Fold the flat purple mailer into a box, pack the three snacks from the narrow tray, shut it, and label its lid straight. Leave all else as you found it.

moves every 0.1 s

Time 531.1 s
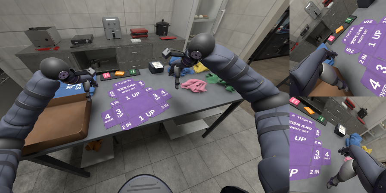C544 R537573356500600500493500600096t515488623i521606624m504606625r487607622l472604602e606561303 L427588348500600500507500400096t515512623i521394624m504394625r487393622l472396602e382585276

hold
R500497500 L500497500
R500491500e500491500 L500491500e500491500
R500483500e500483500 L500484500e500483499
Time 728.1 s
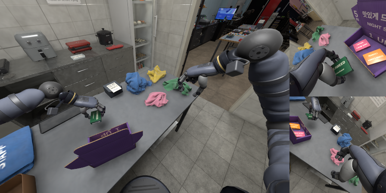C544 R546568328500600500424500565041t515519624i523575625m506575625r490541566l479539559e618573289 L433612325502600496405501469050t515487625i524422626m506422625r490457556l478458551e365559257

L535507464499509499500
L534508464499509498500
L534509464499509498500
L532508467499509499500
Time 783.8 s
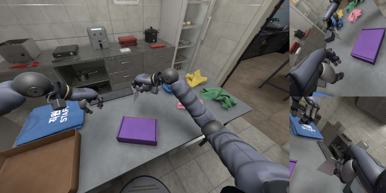C544 R487593357465592519417461540000t518540606i519551608m506545563r490543556l478541551e576602301 L439591322500600500435500424028t515475624i523431625m506432626r490460566l478461560e364555252

R484500454499486500500
R484500454499486499500
R484500455499487499500i497492493
R485500455499487500500
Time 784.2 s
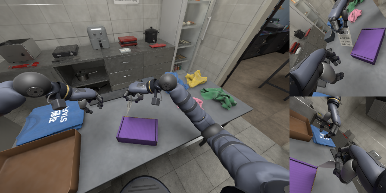C544 R480593336463592511410462523000t519540607i523551608m506545563r490543556l478541551e576605299 L439591322500600500435500424028t515475624i523431625m506432626r490460566l478461560e364555252

R487502455499487500500
R491505459499488500500t502507496i499493495
R500512469499491501500
R510520480500495503500
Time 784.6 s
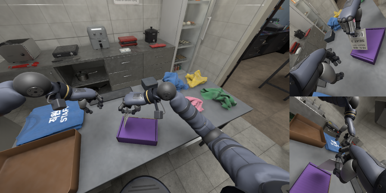C544 R478597320461592504408461509000t519540606i523550608m506545563r490543556l478541551e577608296 L440591322500600500435500424028t515475624i523431625m506432626r490460566l478461560e364555252

R517524490500498503500i498492494e520517473
R519522496500499503500
R511514499
R503505500t503507496i500493495
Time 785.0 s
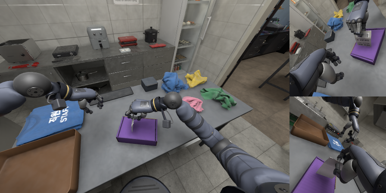C544 R483605318458591504410458508000t518540606i520551608m506545563r490543556l478541551e584614286 L439591322500600500435500424028t515475624i523431625m506432626r490460566l478461560e363555252

hold
Ri501494496
R500499500499501500500
R501498501495505501500
